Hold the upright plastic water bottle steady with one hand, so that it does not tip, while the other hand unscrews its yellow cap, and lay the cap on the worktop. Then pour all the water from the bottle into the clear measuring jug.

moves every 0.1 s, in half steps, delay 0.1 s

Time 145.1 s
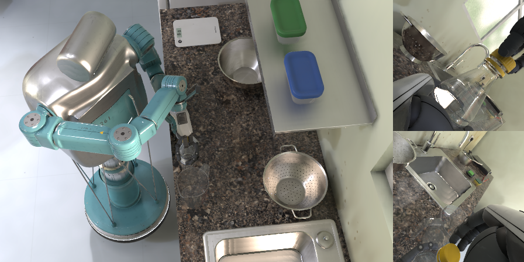C560 R487884459500600500521500402030t516523624i524568626m506568625e441829425 L483911451470499405405496530024t517468622i521421625m505437623e444903568

Rt500501500i499498500m501500500
Rt500506499i499495499m500498499
Rt501512497i499492498m500495498
Rt501510498
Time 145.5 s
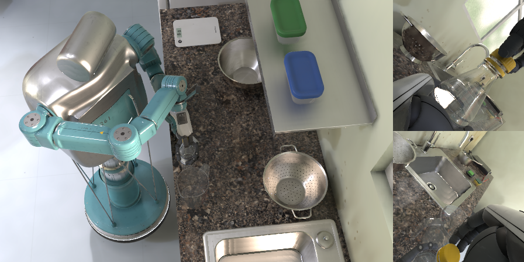C560 R487883459500600500521500402026t515526624i524567626m506566625e441829425 L483911451470499405405496530024t517468622i521421625m505437623e444903568

Rt501511497i499492498m500494498
Ri499492498
Rt501511497
hold
R502500499500496500500
R502500499500480500500
R502500499500458500500
R502500499500432500500 Li501505500m499503498
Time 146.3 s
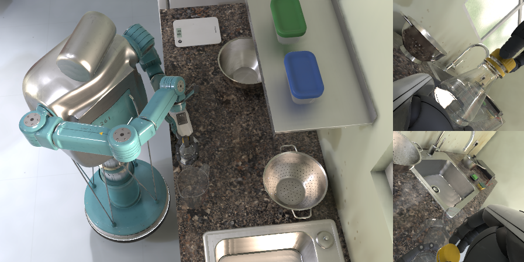C560 R487884459500600500531500405025t516526624i524566626m506565625e441828424 L483911451470499405405496530024t517468622i521421625m505437623e444903568

R502500499501412502500t500512497
R500502500501402502500t500513497i499491498m500494498e466508415
R501502502503400501500t500514497m499493498e462530411
R501502502502400499500t501515496i499490497e455530412
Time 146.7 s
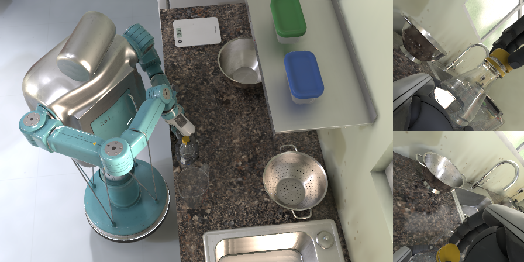C560 R487884459500600500581500442025t516526624i524566626m506565625e436826411 L483911451470499405405496530024t517468622i522420625m504438622e444903568

R500502500500398500500m500493497
R500502500500398500500
R500502500501402502500
R502500499501420502500
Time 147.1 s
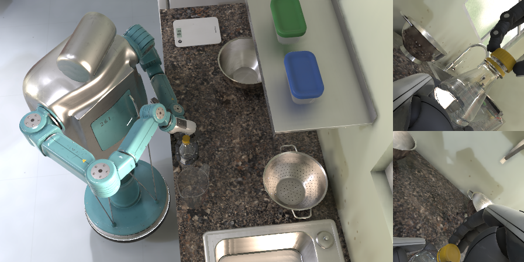C560 R487884459500600499599500511024t515526624i525565625m506565625e427830394 L483911451470499405405496530024t517468622i522421625m504438622e445904569

R502500499502442499500
R503496501502468499500 Lt497485495m500501500
R500488500
R500480500
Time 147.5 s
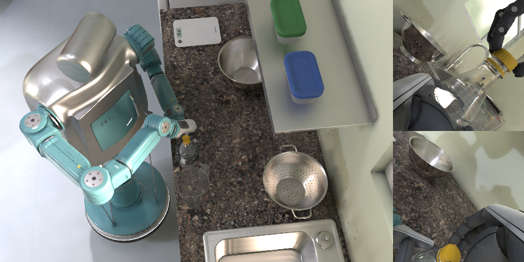C560 R487883459500600500589500546024t515526624i525565625m506565625e422831389 L483911451470499405405496530024t517468622i522420625m504437622e444904568

R502474499
R502472499
R502470499
R502480499
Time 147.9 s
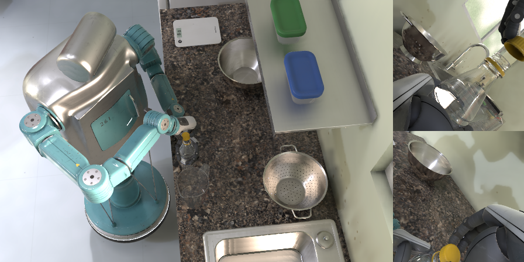C560 R487877459500600500589499546024t515526624i525565625m507565625e422828389 L483911451470499405405496530024t517467622i522420625m504437622e445904568

hold
hold
hold
R501502487500502500500
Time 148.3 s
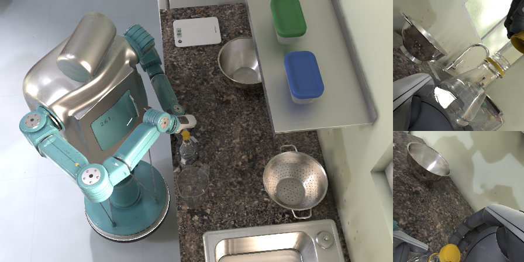C560 R487875459500600500589500546024t515526624i525565625m507565625e422827389 L483911451470499405405496530024t517467622i522420625m504437622e445904568

R502502473500504500500 Li499506500m500502500
R504504450500508500500
R507504429501514502500
R508504409501518502500
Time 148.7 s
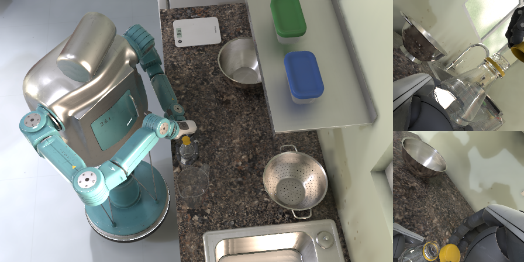C560 R487876452501600500591499542024t515526624i525565625m507565625e419827386 L483911451470499405405496530024t517467622i522420625m504436623e445904568

R508504397498518501500
R507506393498518501500
R509506392500520500500t503516496i498491498
R509506392500520500500
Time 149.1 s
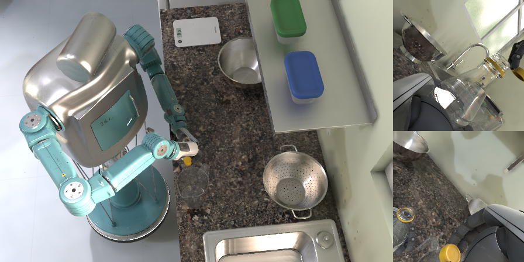C560 R489877431500600500596500529024t515526624i525565625m507565625e410829379 L483911451470499405405496530024t517467622i522420625m504436623e445904568

R508510395498518501500
R508524405498516501500
R507540415500514500500
R507558426499512498500
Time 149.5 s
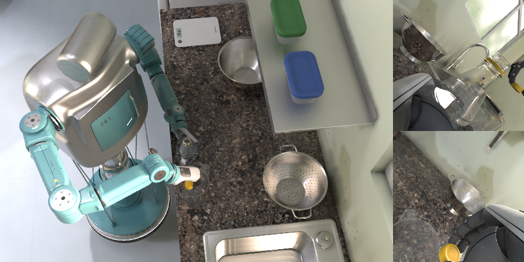C560 R490880410499600500599501517024t517526624i524566626m506565625e402831374 L483911451470499405405496530024t517467622i522420625m504436623e445904568

R506576435499510498500
R505588449500508500500
R503596460
R503600475500502500500
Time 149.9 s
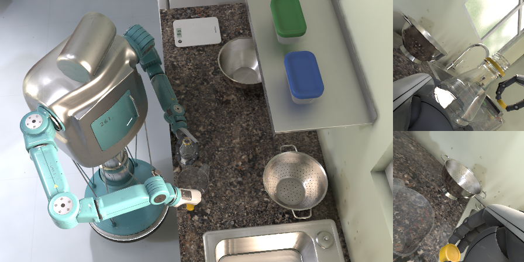C560 R491897397500600501600500510024t517526624i524566626m506565625e399840372 L483911451470499405405496530024t517467622i522420625m504436623e445904568

R501602483499502498500
R502600492t500516496m499494498
R501598497e512542516
R503590501
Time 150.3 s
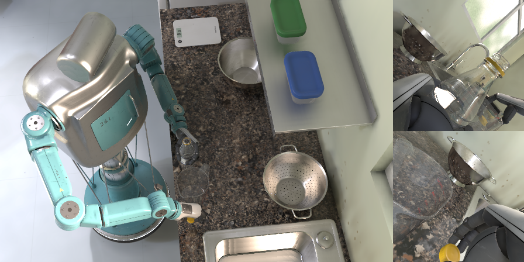C560 R491918394500600500600500509024t516526624i524566626m506565625e399850374 L483911451470499405405496530024t517467622i522420625m504436623e445904568

R502576499
R500556500
R500538500
R500524500
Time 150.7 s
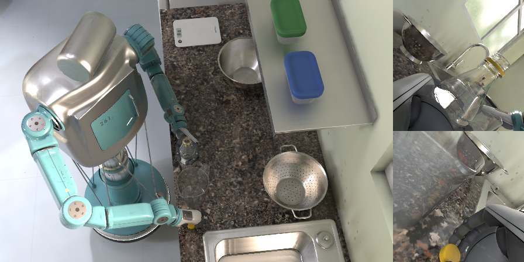C560 R491932394500600500600500509024t516526624i524566626m505565625e401858377 L483911451470499405405496530024t517467622i522420625m504436623e444903568

R502514499
R502506499
hold
hold
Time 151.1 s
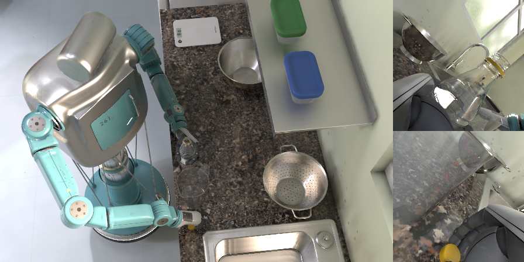C560 R491935394500600500600500509024t516526624i524566626m505565625e402859378 L483911451470499405405496530024t517467622i522420625m504436623e444903568

Rt500508498i499495498m500497499
Rt499500500i500499500m500499500
Rt500499500i500501500m500501500
Rt500499500i500502500m500502500
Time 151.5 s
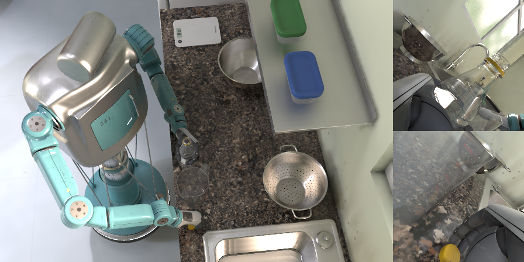C560 R491935394500600500600500509026t515525624i525566626m505565625e402859378 L483911451470499405405496530024t517467622i522420625m504436623e444903568

Rt500499500i500503500m500503500
Rt500498500i500503500m500503500
Rt500492500i500510500m500509500
Rt500487500i499513499m500513500
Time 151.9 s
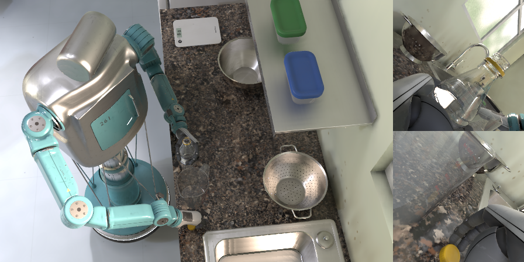C560 R491935394500600500600500509031t515523624i525570626m506569625e402859378 L483911451470499405405496530024t517467622i522420625m504436623e444903568

Rt500490500m501512500
Rt500494500
Ri500502500
hold
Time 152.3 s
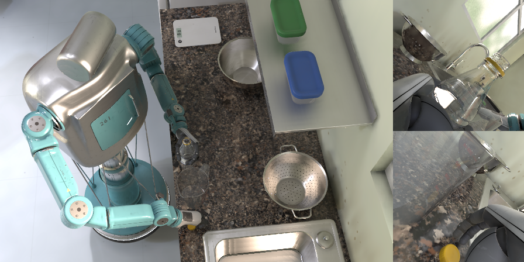C560 R491935394500600500600500509055t515512624i524582625m506582625e402859378 L483911451470499405405496530024t517467622i522420625m504436623e444903568

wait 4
R500492500 L504506502
R500478500 L506498501
R502458499 L513480501499500498500
R500440500500502500500 L526462500500502496500
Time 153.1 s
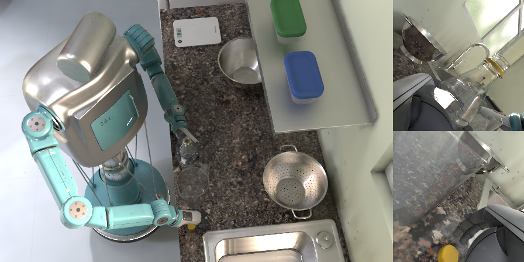C560 R491933394500600500600500509056t515511624i524582625m506582625e401858378 L483911451470500405405496530024t516467622i521420625m504436623e445903569

R492424498501506502500 L543446496500504493500
R483412496501508502500 L558442494502506489500
R475404495500510500500 L572444487503508486500t502487496i499506500m500504499
R470404493500514500500 L582454480506508484500
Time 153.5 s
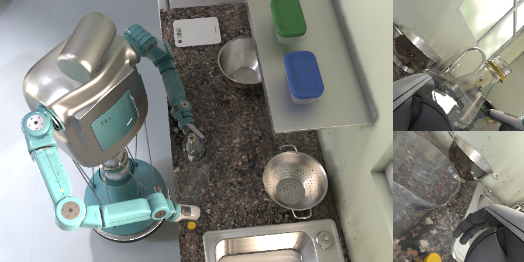C560 R490917394500600500600500506056t515511624i524582625m506582625e398851374 L491901451468501405405500532024t512467621i521421625m504436623e461899572

R461408492500518500500 L585466466507510481500t503486496
R453412490501518502500 L583478456507510481500
R439424487501518502500 L576496444507510481500
R426436485501518502500 L568512435509510480500
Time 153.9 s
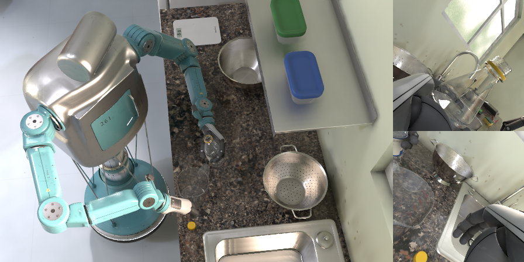C560 R482898392501600500600499494056t515511624i524582625m506582625e389841369 L509894444461509408409510539024t513468621i521421625m504436623e484891566

R414450481501520502500 L554526429507510481500t503486496i500505500
R406460480501520502500 L543534430507508481500
R402466480501520502500 L526534441508506478500
R402466480498520501500 L515526453507504474500
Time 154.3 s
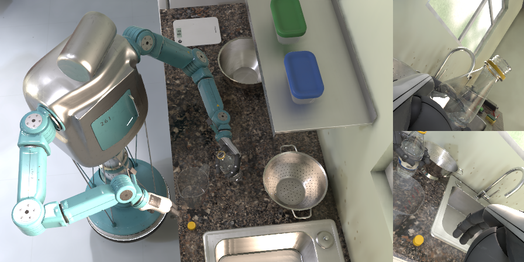C560 R465886388501600500598499480056t515511624i524582625m506582625e372836366 L521899430456518412414520547024t514468621i521421625m504437623e494890549

R402464480498518501500 L503514472509502470500
R399464479501518502500 L496504486508500469500t503486496
R399464479501520502500 L492498495507500467500
R402466480501520502500 L492494498508500464500
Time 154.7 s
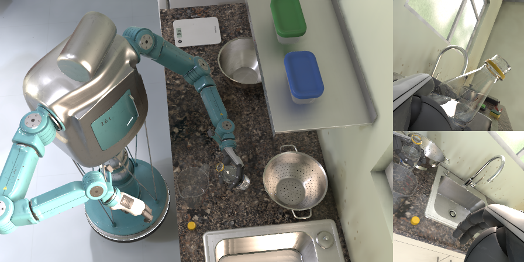C560 R444879384501600500594499466056t515511624i524582625m506582625e351833367 L523903423459531414420534550024t515468622i521421625m504437623e495890542

R413470482501518502500 L493492500509500466500
R425474484501514502500 L493494500507500467500
R445480488501510502500 L494494499507500467500
R464488492501506502500 L493494500507500470500
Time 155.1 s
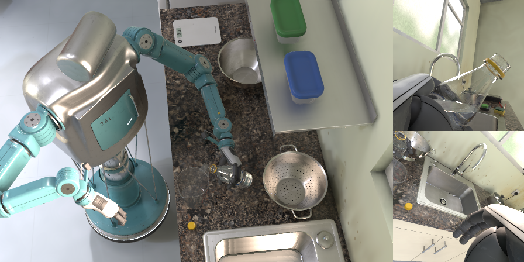C560 R425872380501600500589499454056t515511624i524582625m506582625e332833374 L521903423468544416430549552024t516468622i521421625m504437623e497888543

L496492500506500472500
L497496499505500475500
R500500500 L497496499504500483500
L497498499502500489500
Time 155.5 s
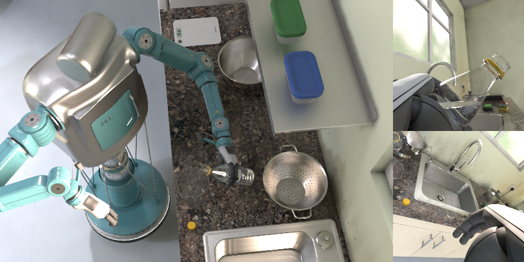C560 R421870379500600500588500452056t515511624i524582625m506582625e328833377 L521902423478553418441560554024t516468622i521421625m504437623e499886544

hold
hold
hold
L501498502501500494500
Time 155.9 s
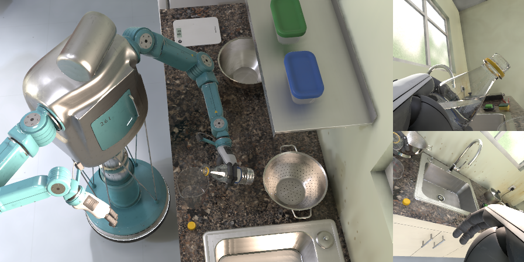C560 R421870379500600500588500452056t515511624i524582625m506582625e328833377 L520902423481554418444562554024t516468622i521421625m504437622e499886544

L501498502503500491500
L501498502505500482500
L503498501506500477500
L504500502506500472500
